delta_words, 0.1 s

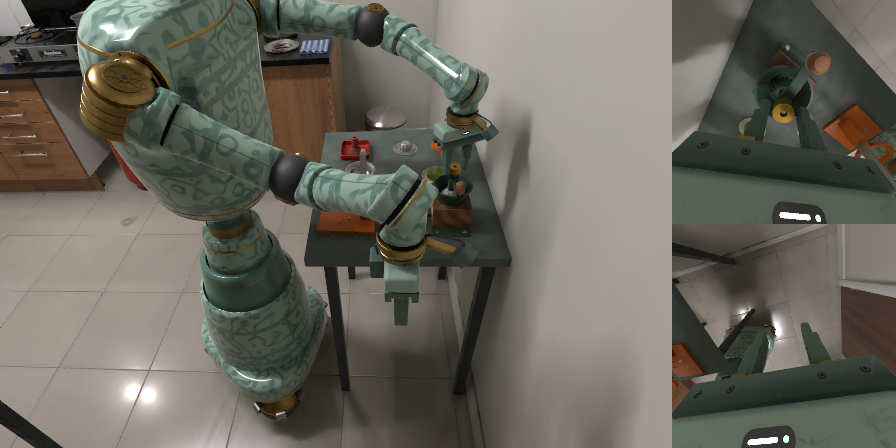R 60 554 414, 1 100 -2, -10 -2 -99, 46. L 245 614 864, 0 100 1, -95 0 -33, 38. Base. Camera 1546, -5 67 74, 100 8 0

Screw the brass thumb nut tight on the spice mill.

R right 0 L right 1 ccw 28 B500500500
